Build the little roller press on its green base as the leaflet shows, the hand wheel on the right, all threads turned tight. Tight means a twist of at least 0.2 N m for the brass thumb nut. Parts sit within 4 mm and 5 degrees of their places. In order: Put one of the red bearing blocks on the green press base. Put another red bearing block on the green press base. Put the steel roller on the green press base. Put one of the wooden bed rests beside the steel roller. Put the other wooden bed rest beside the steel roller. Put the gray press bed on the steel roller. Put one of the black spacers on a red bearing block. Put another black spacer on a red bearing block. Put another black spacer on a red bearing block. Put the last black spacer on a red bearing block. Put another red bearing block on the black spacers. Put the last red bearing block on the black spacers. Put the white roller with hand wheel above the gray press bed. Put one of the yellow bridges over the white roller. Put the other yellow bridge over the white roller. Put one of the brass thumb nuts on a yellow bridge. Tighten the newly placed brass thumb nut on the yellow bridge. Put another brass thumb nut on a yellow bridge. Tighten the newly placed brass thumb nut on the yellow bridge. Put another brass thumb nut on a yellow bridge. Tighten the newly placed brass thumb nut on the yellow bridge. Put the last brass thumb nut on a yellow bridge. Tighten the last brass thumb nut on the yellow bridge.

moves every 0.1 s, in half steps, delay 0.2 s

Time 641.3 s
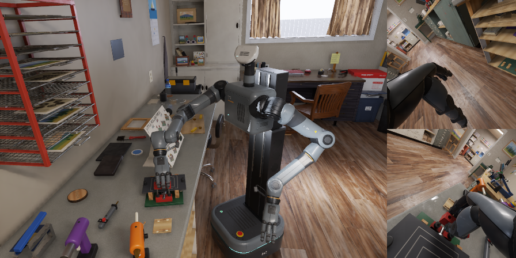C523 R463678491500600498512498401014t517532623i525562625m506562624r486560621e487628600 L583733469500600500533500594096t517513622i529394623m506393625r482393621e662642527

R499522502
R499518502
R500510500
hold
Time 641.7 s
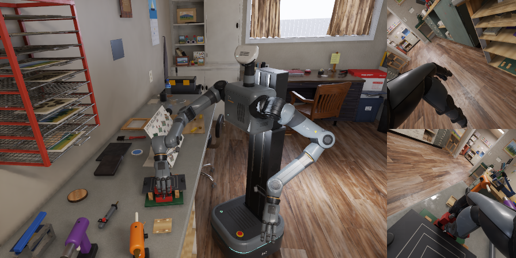C523 R463684491500600498512498401014t517532623i525562625m506562624r486560621e489630599 L583733469500600500533500594096t517513622i529394623m506393625r482393621e662642527

hold
R502500501500502500500t502523492i499486495m500495498r500495498
Rt500508498i500495499m500498500r500498499
Rt500499500i500501500m500501500r500501500
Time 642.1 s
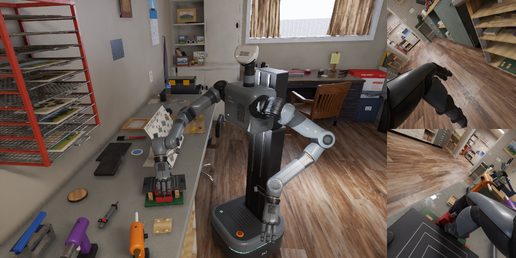C523 R463685491500600498512498401014t517531623i525562625m506562624r486560621e489630599 L583733469500600500533500594096t517513622i529394623m506393625r482393621e662642527

Rt500499500i500501500m500501500r500501500
R499500502500498500500t500499500i500502500m500502500r500502500
Rt500498500i500502500m500502500r500502500
R500500500t500494500i501505500m500506500r499507500
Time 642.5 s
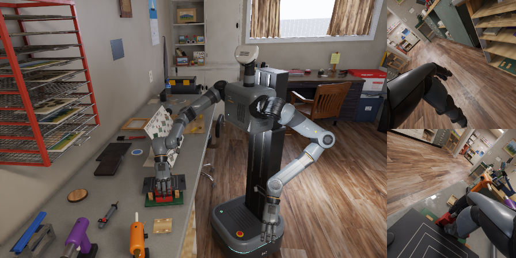C523 R464685492500600498512498401018t517529624i525564625m506564625r486563621e489630599 L583733469500600500533500594096t517513622i529394623m506393625r482393621e662642527

R500494500t500492500i501508500m500508500r499509500
R500470500i501506500m500506500
R499440502500502500500t500497500
R493414512500506500500
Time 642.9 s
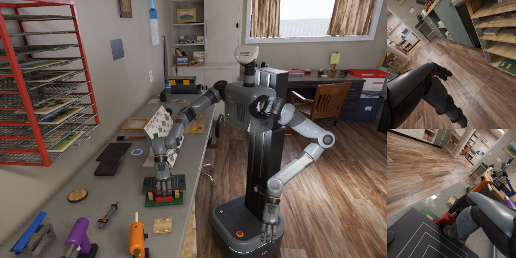C523 R463683492500600498512498401031t517523624i526571625m506570625r485570621e488630600 L583733469500600500533500594096t517513622i529394623m506393625r482393621e662642527

R483402527501512498500
R469406551501526498500e462472559
R456416572501542498500e461478579
R452424583500548496500e468482583
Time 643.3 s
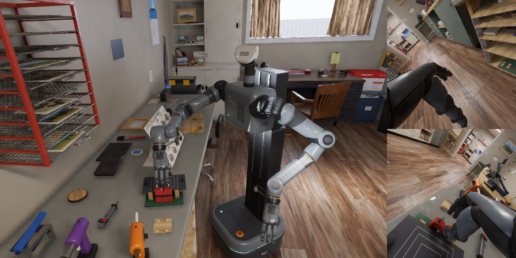C523 R461664496500600498505498400034t517521624i526572625m506572625r485572621e482624608 L583733469500600500533500594096t517513622i529394623m506393625r482393621e662642527

R450430589500550496500
R448436593502550497500
R450438594504550498500
R448442597504550498500
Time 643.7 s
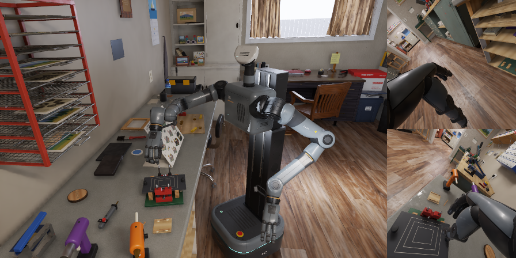C523 R449646517501600498464499407034t517521624i526572625m506572625r485572621e476620626 L583733469500600500533500594096t517513622i529394623m506393625r482393621e662642527

R448446600504550498500
R449452602504550498500
R450456605504550498500
R450462608504550498500e505478561
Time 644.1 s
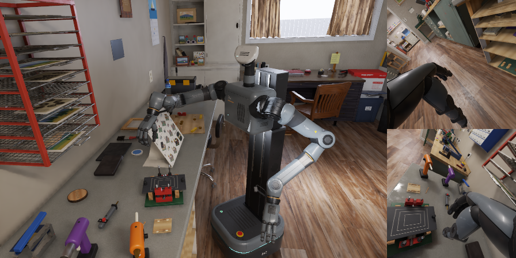C523 R440635536502600499435501424034t517521624i526572625m506572625r485572621e475617641 L583733469500600500533500594096t517513622i529394623m506393625r482393621e662642527

R452468609504550500500e507476561
R453474612504550500500e512482561
R453482615503550499500e514484558
R454492617503552499500e519486561
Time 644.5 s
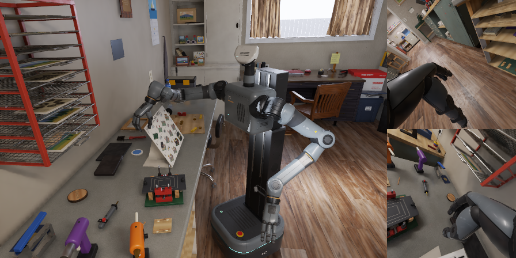C523 R430627560502600500411502454034t517521624i526572625m506572625r485572621e477612654 L583733469500600500533500594096t517513622i529394623m506393625r482393621e662642527

R458500619503552502500
R460510619503552502500
R460518619502552501500
R461528617502552501500
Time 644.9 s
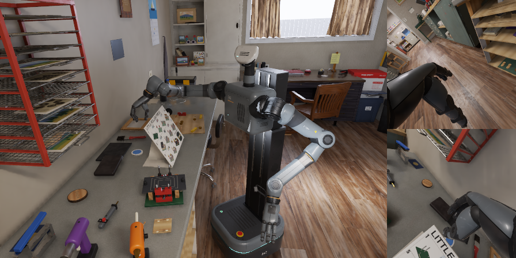C523 R421625586501600500400501491034t517521624i526572625m506572625r485572621e482610667 L583733469500600500533500594096t517513622i529394623m506393625r482393621e662642527

R463536614502552501500
R466544613502552501500e525494539
R467548611501552503500
R471556604501550503500
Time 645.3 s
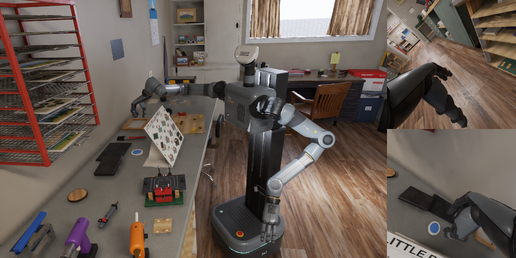C523 R413632612500600500405500531034t517521624i526572625m506572625r485572621e488609677 L583733469500600500533500594096t517513622i529394623m506393625r482393621e662642527

R474562597502548501500
R478564578502538501500
R482558557502526501500
R491534530
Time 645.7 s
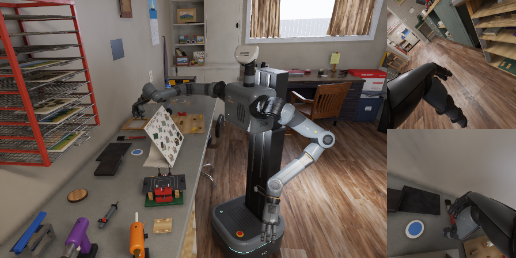C523 R407644634499600501423499563034t517521624i526572625m506572625r485572621e492612682 L583733469500600500533500594096t517513622i529394623m506393625r482393621e662642527

R499510509500504500500
hold
R501500498
hold
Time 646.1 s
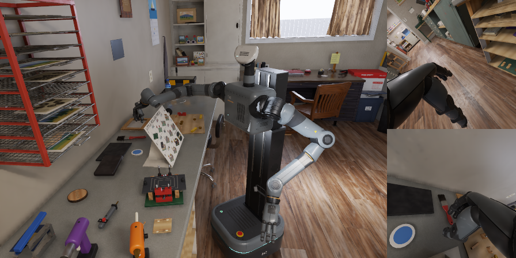C523 R406650640499600501428499570034t517521624i526572625m506572625r485572621e493613682 L583733469500600500533500594096t517513622i529394623m506393625r482393621e662642527

hold
B501500496
B504500484
B509500466
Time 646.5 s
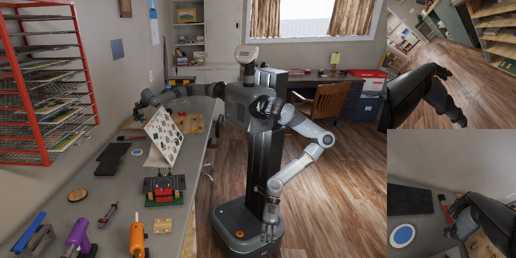C523 R406651640499600501428499570034t517521624i526572625m506572625r485572621e493613683 L583733469500600500533500594096t517513622i529394623m506393625r482393621e662642527

R498502503 L496500500 B513499450
B515499441
R500502504 B516499439
B516499440
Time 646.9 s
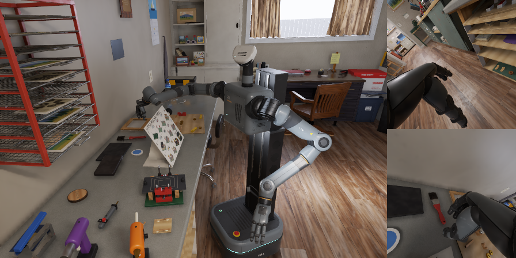C523 R409650661499600501437498578034t517521624i526572625m506572625r485572621e502613694 L563733469500600500545501590096t517513622i529394623m506393625r482393621e647642515

B515499445
B512499454
R498500499 B509500468
R499498497 B504500484
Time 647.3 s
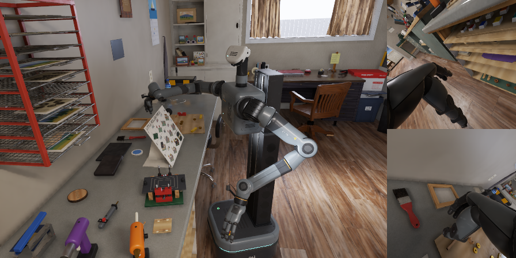C523 R417651690499600501453499588034t517521624i526572625m506572625r485572621e515613705 L534733474500600500560500580096t517513622i529394623m506393625r482393621e626642505

R500496496 L504500498
hold
hold
hold
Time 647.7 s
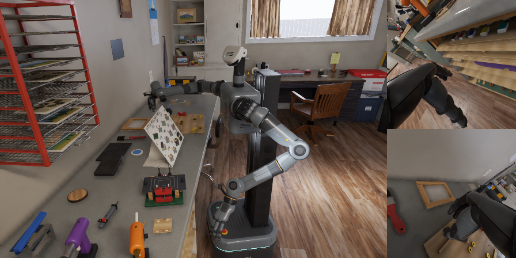C523 R420650696499600501456499590034t517521624i526572625m506572625r485572621e516613706 L529733475500600500563500578096t517513622i529394623m506393625r482393621e623642503

hold
hold
R501500498
hold
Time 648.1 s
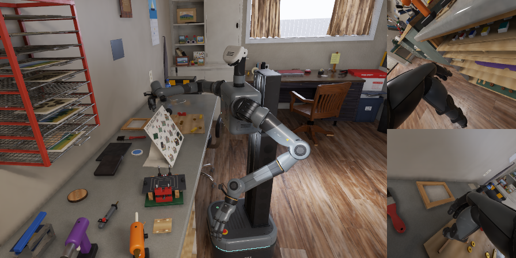C523 R420651696499600501456499590034t517521624i526572625m506572625r485572621e516613707 L528733475500600500563500577096t517513622i529394623m506393625r482393621e623642503

hold
R512508526500504500500
R526514553500510500500
R536518576500518500500
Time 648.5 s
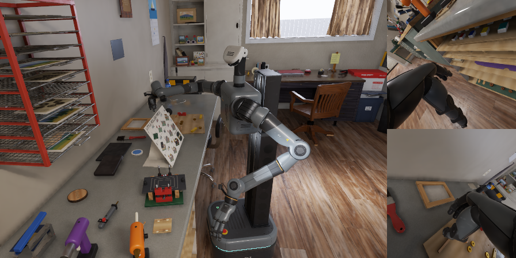C523 R420651697499600501457499590034t517521624i526572625m506572625r485572621e518613707 L528733475500600500563500577096t517513622i529394623m506393625r482393621e623642503

R545524588500524500500
R548528597500528500500
R550528603500530500500
R550528606500530500500e536470515
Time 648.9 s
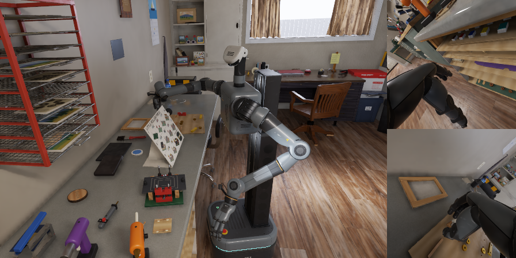C523 R429656714499600501471499596034t517521624i526572625m506572625r485572621e527609712 L528733475500600500563500577096t517513622i529394623m506393625r482393621e623642503

R550528606501530498500e529474511
R551526604501530498500e525482508
R551528604500530500500e518490504
R550528606502530501500e512492503
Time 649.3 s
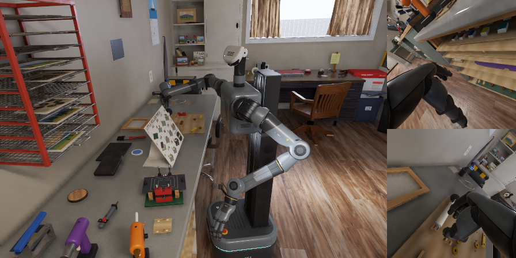C523 R440662737500600501493499600034t517521624i526572625m506572625r485572621e534604714 L528733475500600500563500577096t517513622i529394623m506393625r482393621e623642503

R550528606503528499500e508504502
R551526604501520498500e512504503
R552532602501510498500
R551534601
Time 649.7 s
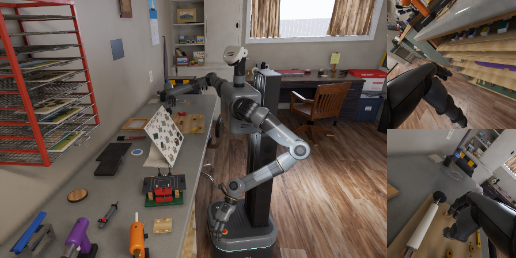C523 R453669763500600501516499599034t517521624i526572625m506572625r485572621e537603715 L528733475500600500563500577096t517513622i529394623m506393625r482393621e623642503

R547538596
R540542583
R530546565
R519546542
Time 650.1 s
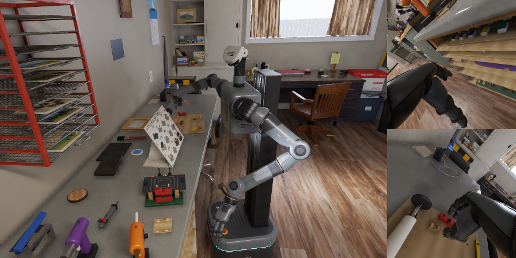C523 R463676782501600501517499598034t517521624i526572625m506572625r485572621e538608715 L528733475500600500563500577096t517513622i529394623m506393625r482393621e623642503

R510542522
R504526509
hold
hold
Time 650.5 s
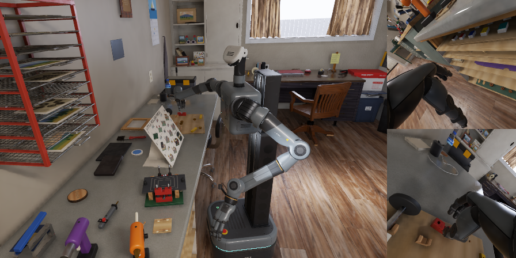C523 R467685790501600501517499598034t517521624i526572625m506572625r485572621e536615714 L528733475500600500563500577096t517513622i529394623m506393625r482393621e623642503

hold
hold
hold
R496522500
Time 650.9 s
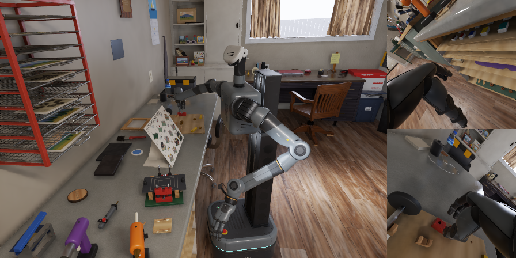C523 R467685791501600502517498599034t517521624i526572625m506572625r485572621e536615714 L528733475500600500563500577096t517513622i529394623m506393625r482393621e623642503

R491544499499502502500
R491548499
R495536501
R500520500
